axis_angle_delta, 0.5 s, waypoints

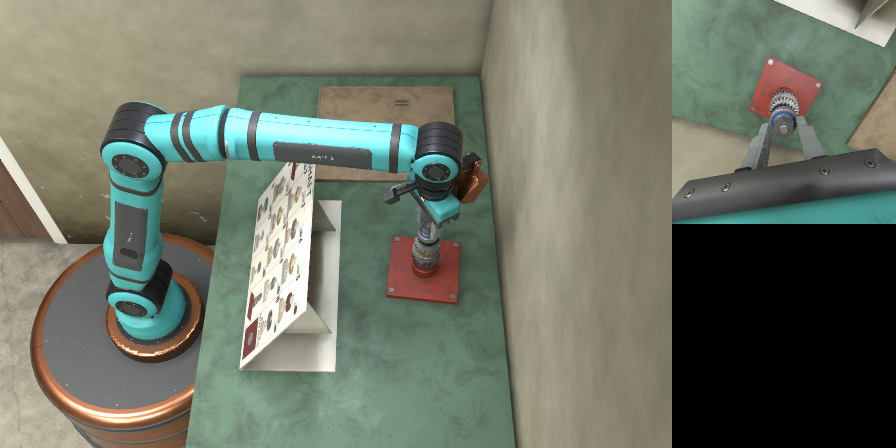R 759 -77 180, 0 0 -100, -53 85 0, 35. Base. Camera 653 -892 1399, -5 55 -83, 100 4 -4

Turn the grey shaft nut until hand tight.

position: 0.0 0.0 0.0; rotation: 0.00 0.00 1.00 69.3
base: 0.0 0.0 0.0
